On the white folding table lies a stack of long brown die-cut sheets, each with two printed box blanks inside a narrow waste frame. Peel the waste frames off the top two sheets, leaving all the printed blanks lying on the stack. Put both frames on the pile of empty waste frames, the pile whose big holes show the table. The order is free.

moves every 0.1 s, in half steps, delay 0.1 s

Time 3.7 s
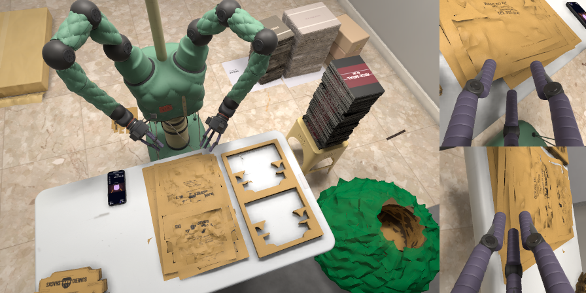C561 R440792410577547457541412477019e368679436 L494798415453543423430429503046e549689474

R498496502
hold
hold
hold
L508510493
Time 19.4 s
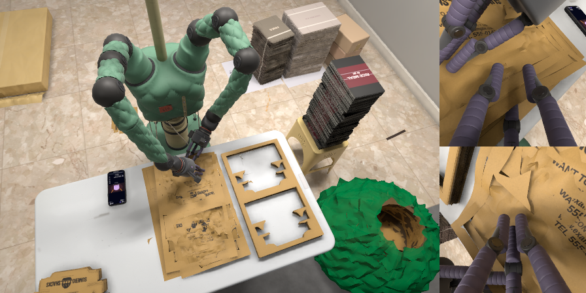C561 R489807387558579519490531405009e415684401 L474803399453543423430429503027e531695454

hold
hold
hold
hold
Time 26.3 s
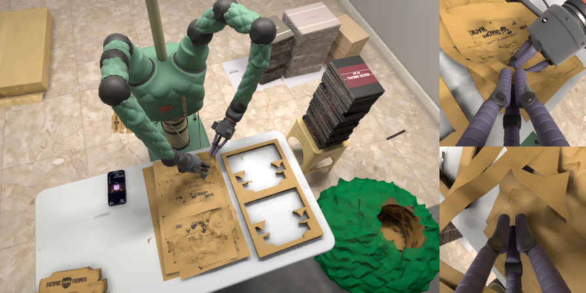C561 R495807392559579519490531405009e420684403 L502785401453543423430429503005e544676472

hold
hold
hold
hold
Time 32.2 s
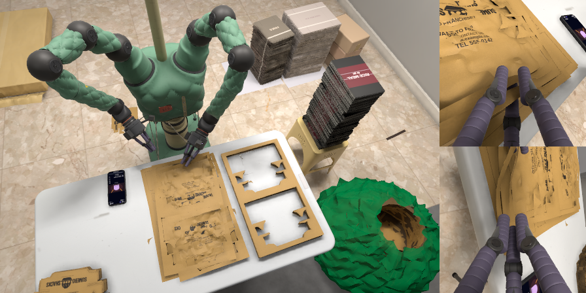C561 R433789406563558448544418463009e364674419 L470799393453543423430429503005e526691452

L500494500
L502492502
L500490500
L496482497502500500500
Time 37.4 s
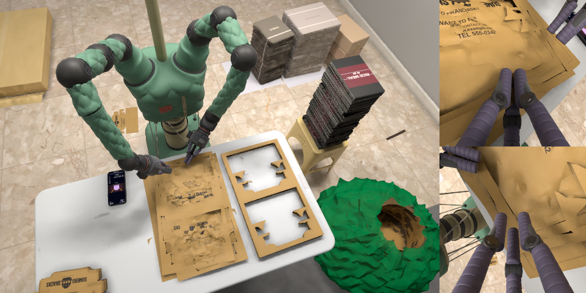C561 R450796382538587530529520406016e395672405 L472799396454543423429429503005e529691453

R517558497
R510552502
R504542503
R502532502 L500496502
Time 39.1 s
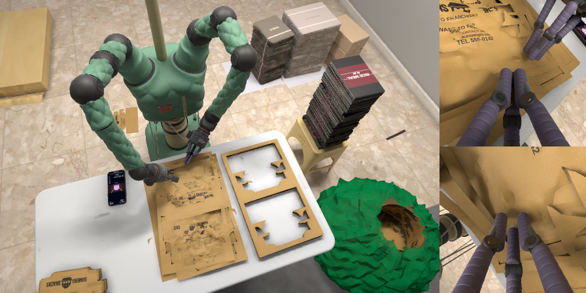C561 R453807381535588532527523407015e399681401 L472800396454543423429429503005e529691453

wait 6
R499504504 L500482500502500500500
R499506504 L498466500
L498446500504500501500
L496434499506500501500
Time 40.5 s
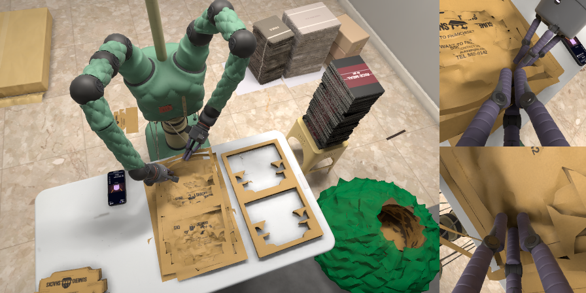C561 R453807381535588532527523407015e399681400 L472785395453546425430428499005e525675458

L496442489506502501500
L499446487
L499450487504500503500
L499450485504500503500
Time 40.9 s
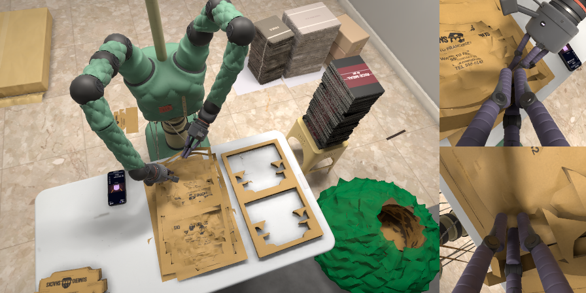C561 R453807381535588532527523407015e399682400 L471777393453548426431428498005e523666461

L501450486504500503500
L499450485504500501500
L499450485504500501500
L499450485504500501500
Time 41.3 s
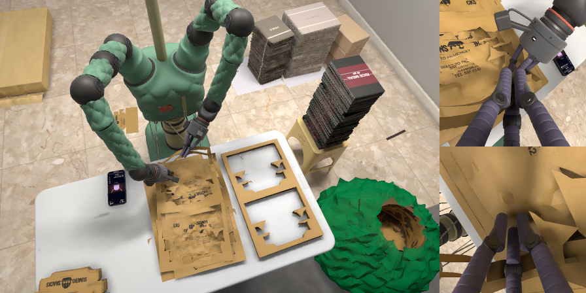C561 R453807381534588532527523407014e399682400 L471770390452549427431427496005e521660464

L501454488
L502460492502500500500
L501472494
hold
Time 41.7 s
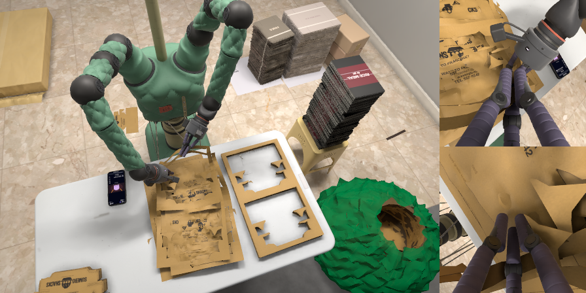C561 R453807381534588532527524407013e399682400 L470765389452551429431428495005e520656467

L504486499
hold
hold
hold
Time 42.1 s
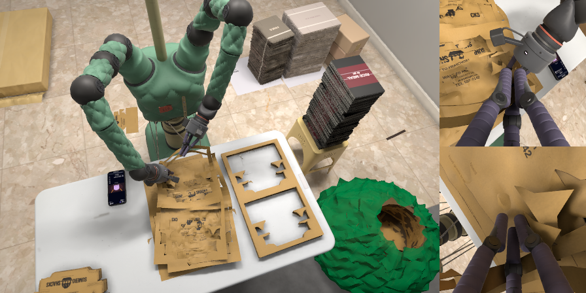C561 R453807381534588532527524407013e399682400 L471764388452551428431427495005e520655467

hold
hold
hold
hold
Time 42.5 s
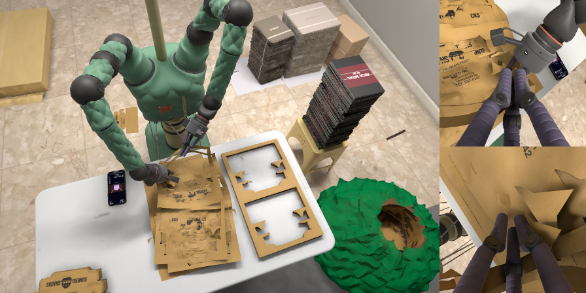C561 R453807381534588532527524407013e399682400 L471764388452551428431427495005e520655467

hold
hold
hold
hold
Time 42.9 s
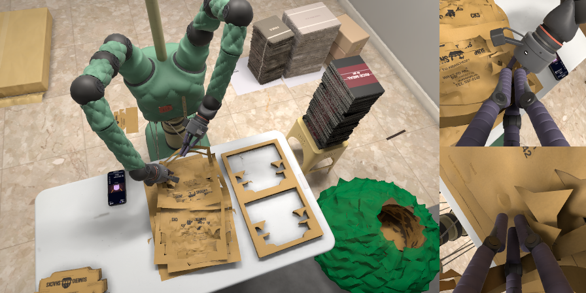C561 R453807381534588532527524407013e399682400 L471764388452551428431427495005e520655467

hold
hold
hold
hold
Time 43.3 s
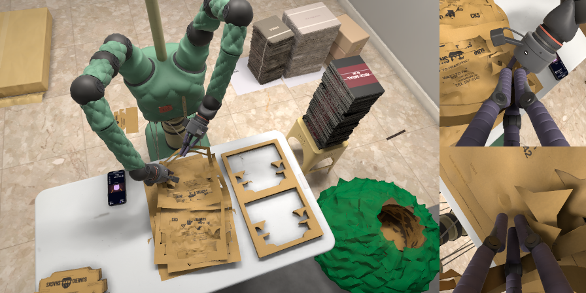C561 R453807381534588532527524407013e399682400 L471764388452551428431427495005e520655467

hold
L501508504
L500524508
L499544514
R497502504 L498562518
R492490498 L498570518
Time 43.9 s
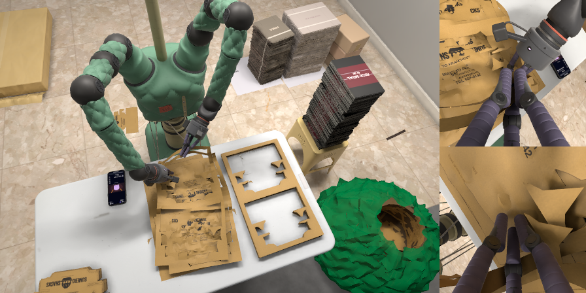C561 R453807381534588532527524407014e399682400 L471769389452550428432427495005e521659464

R485472493 L498574520
R475442483 L498564518
R467416473 L498554518
R462398467 L498534512
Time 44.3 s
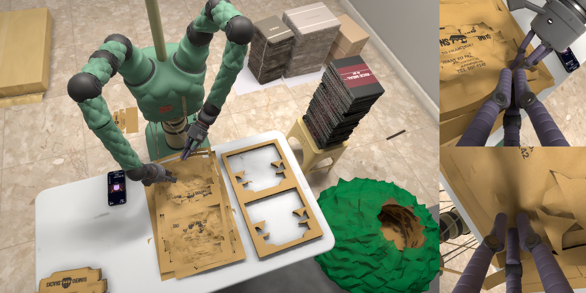C561 R450801379534588532527523407016e397677402 L471780392452550428432427495005e523668459

R460394467
R457400473497500493500
R451410482491500486500
R443424498485500476500
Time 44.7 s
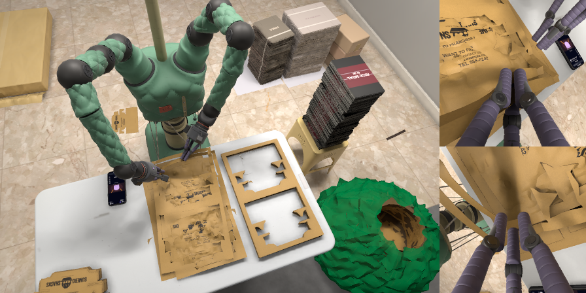C561 R443786374537588531528521406016e391668408 L470783392452550428432427495005e523671458

R437438509476502468500
R435446519473502462500
R434452523472504459500
R437456528470502459500
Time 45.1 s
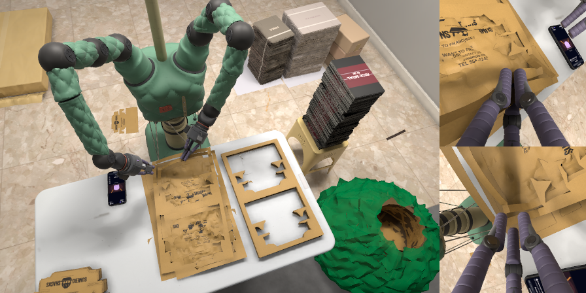C561 R433777376553583519529503404016e378659416 L470783392452550428431427495005e523671458

R441464537467502462500 L502496502
R454482556461500469500 L502488498
R466502577458498477500 L506478493
R479518592456498485500 L507468487
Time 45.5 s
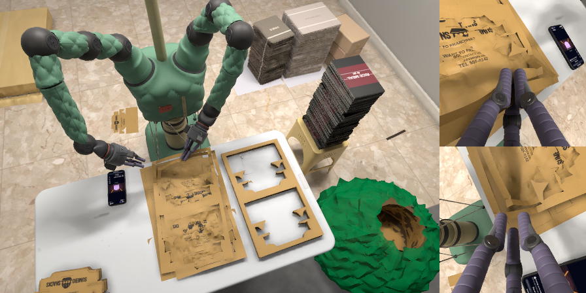C561 R425774383568574504527480406016e367654424 L470782392452550428431427495005e523670458

R484526597455496491500 L508460483
R491530594456496495500 L508456481
R498530587456496497500e476518519 L508454481
R509530573453496500500e487528522 L508452479
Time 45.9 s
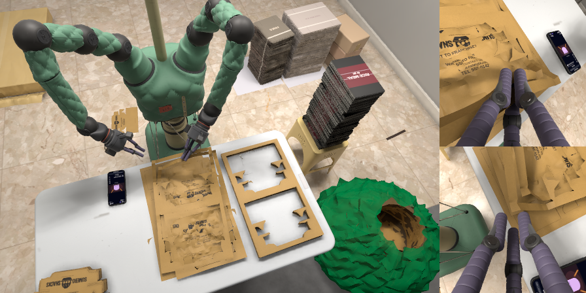C561 R423778397572569488527457414016e361654428 L472776389452550428431427495005e522665461

R523530554450496506500e504534519 L508450479
R535530538449498510500 L511448478
R543530527448498514500 L511446478
R545528522448498514500 L509450477
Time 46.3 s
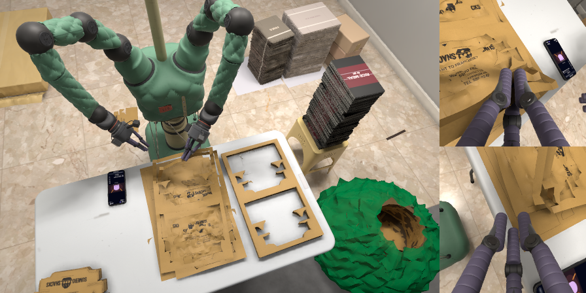C561 R428783404570565471529437428016e362659431 L473769385452550428431427495005e521660464

R545528522448498514500 L508454481
R543526519448498514500 L505464487
R545526520448498514500 L506476493
R541524517452498514500 L502488498
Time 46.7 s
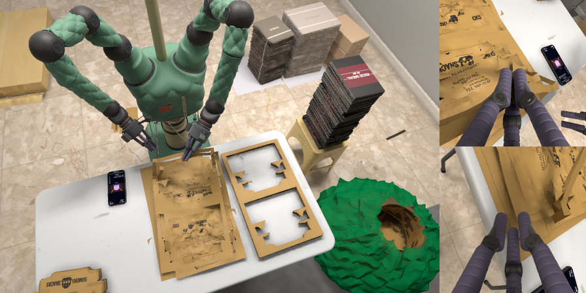C561 R435788407566559455535422448016e367668431 L474763383452550428431427495005e521656466

R534520515459498512500
R524512513469500510500
R512506509
R507502506491500502500
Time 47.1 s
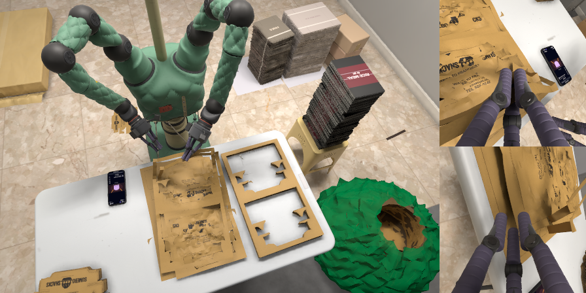C561 R440791409563554444540416464016e372677429 L474762382452550428431427495005e521656466

hold
R502498502
hold
hold
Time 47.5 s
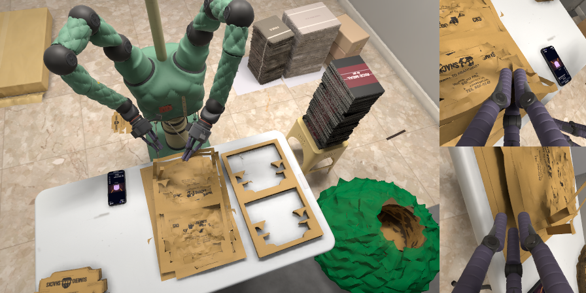C561 R440791409563553444540415465016e372677429 L474762382452550428431427495005e521656466

hold
hold
hold
hold
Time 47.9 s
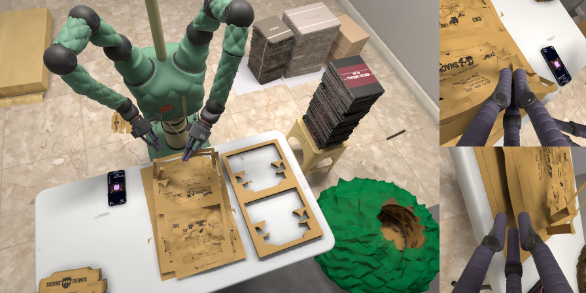C561 R440791409563553444540415465016e372677429 L474762382452550428431427495005e521656466

hold
hold
hold
hold
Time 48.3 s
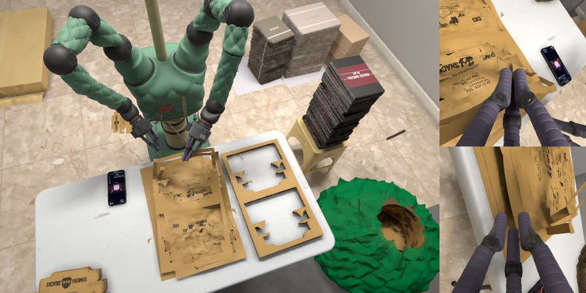C561 R440791409563553444540415465016e372677429 L474762382452550428431427495005e521656466

hold
hold
hold
hold
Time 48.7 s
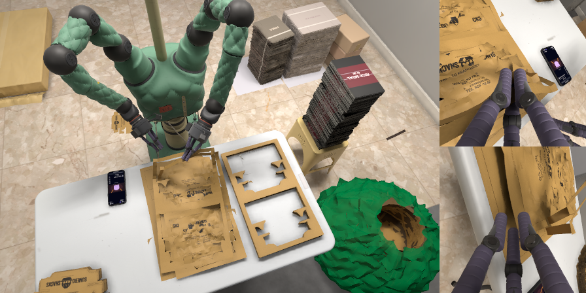C561 R440791409563553444540415465016e372677429 L474762382452550428431427495005e521656466

hold
hold
hold
hold
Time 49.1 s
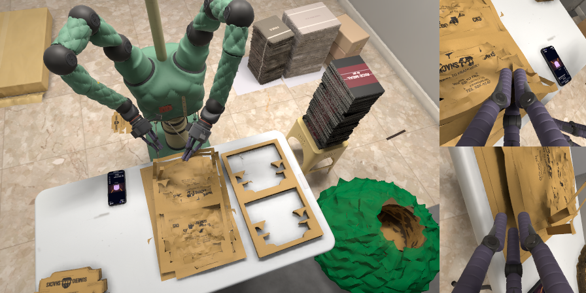C561 R440791409563553444540415465016e372677429 L474762382452550428431427495005e521656466

hold
hold
hold
hold
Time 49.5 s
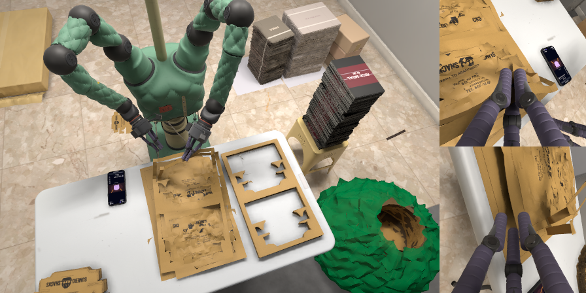C561 R440791409563553444540415465016e372677429 L474762382452550428431427495005e521656466

hold
hold
hold
hold
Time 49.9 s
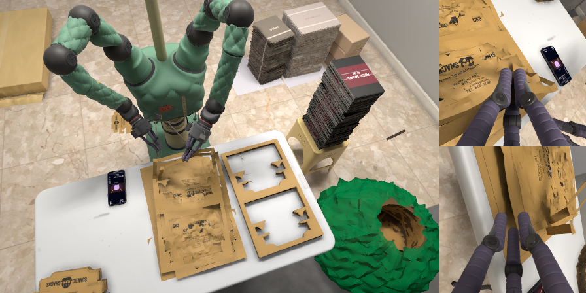C561 R440791409563553444540415465016e372677429 L474762382452550428431427495005e521656466

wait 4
R522498492
R547498479500502500504 L500496500
R582500462498504500500 L500492498502500500500
R606502451498506500506 L502488492
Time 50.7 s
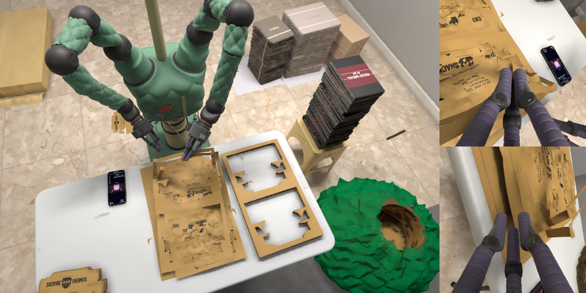C561 R444791407563553444539415464016e378677427 L474762382452550428431427495005e521656466

R623502442 L502482488504500501500
R626502443498506498505 L503480484
R604500450e599508504 L501480486
R576500459e556508542 L501482488502500500500
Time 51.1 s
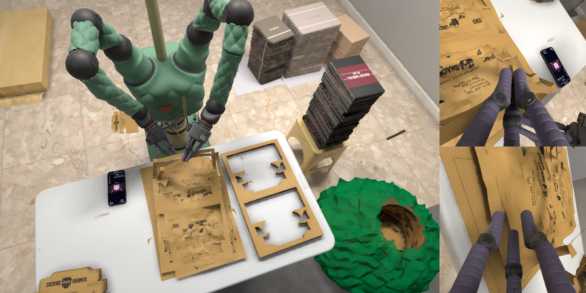C561 R462792398562552441538415464024e398678424 L474761380452552429432427494005e520654466

R552498466e522514578 L500484492
R540498467500502500500e506520597 L499488494
R535498469500502500500e503528593 L501490494502498500500
R536500454e508530561 L502486490
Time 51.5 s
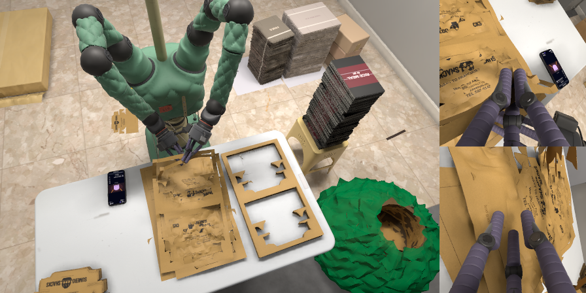C561 R471793392561552440537414464024e401681437 L474759378452552430432427493005e520653466

R540504425e521530498 L503482486504500501500
R545506395e530528453 L502478482504500501500
R547510375e535538438 L500478480
R547514375e537548442 L500476480504500501500
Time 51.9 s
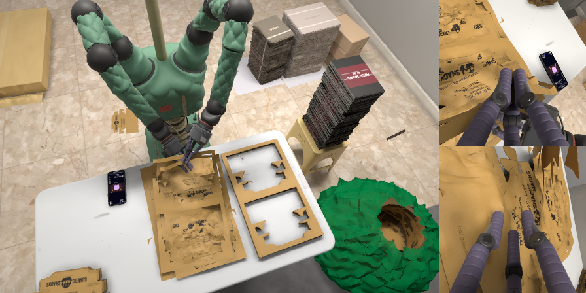C561 R478794380561552440537414464024e405686435 L475756376452553430432427491005e520652466

R539520390 L500474480504500501500
R530530414 L502472480504500501500
R519542441 L502474480504500501500
R512550464 L502476480504500501500
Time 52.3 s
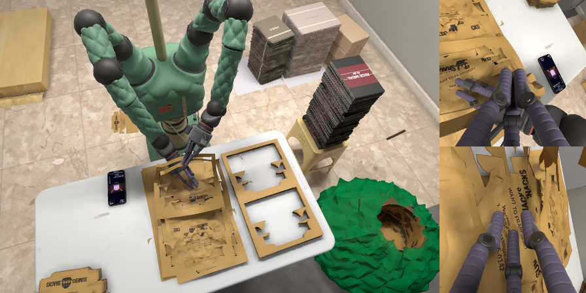C561 R484798363561552440537415464023e409693428 L475753372452554431433427490005e519650466

R506546481 L501478484504500501500
R502538492 L501482488
R501526496 L499486494502500500500
R498518500
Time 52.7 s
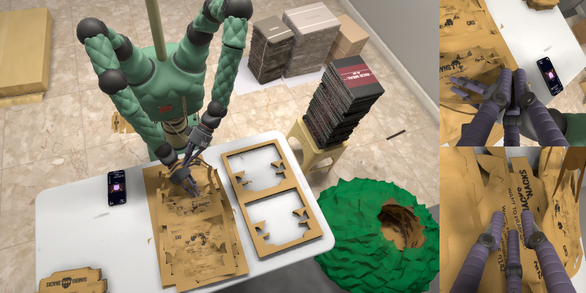C561 R485805359561552440537414464023e411700425 L476750369451555432433427489005e519649466

R500510502
hold
hold
hold
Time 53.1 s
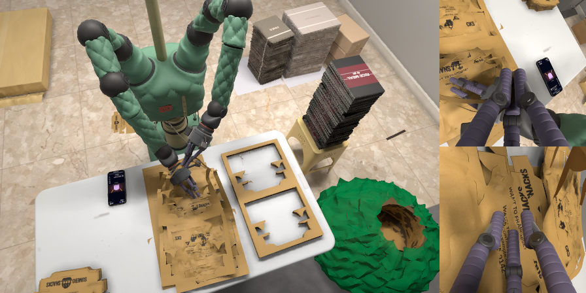C561 R485806359561551440537414464023e411701424 L475750369451555433433427488005e519649466

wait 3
R499496504
R499488506 L499498504
R495488515 L498498510
R492490527 L498498520
R488492538 L496500528
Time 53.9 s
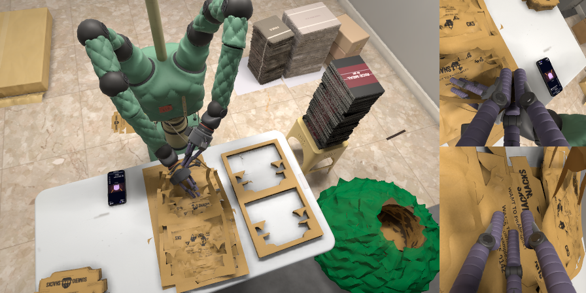C561 R485805360561552440537414464023e410699425 L475750370451556433433427488005e519649466

R485496544 L497500534
R484496548 L497502536
R484498548 L497502536
R484498548 L495502534
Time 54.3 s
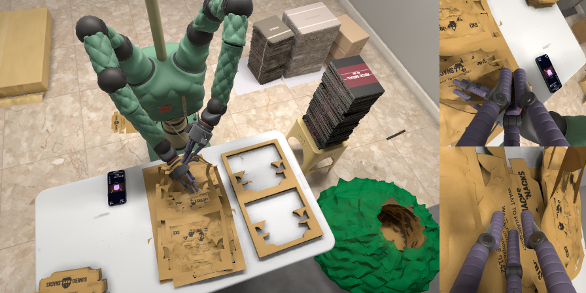C561 R483805366561552440537414464023e409697428 L475751374451555433433427488005e519648469

R485498542 L496502530
R490498530 L497500522
hold
R498498508
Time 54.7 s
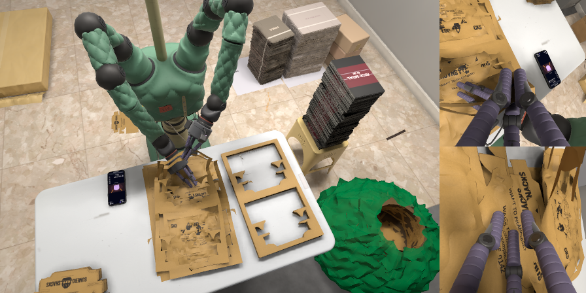C561 R481805372561552440537414464023e408696430 L474751378451555433433427488005e519648470

hold
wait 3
L497498493
R500494502 L495500483
R500482502 L494504472
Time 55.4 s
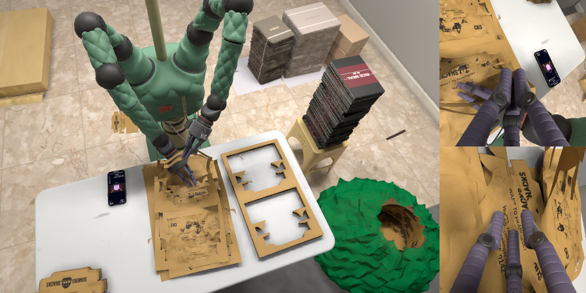C561 R481805373561552440537414464023e408696430 L474751378451556433433427488005e519648470

R502468502 L492506468
R503454495 L492506468
R505450485 L492504470
R506458460 L494502480
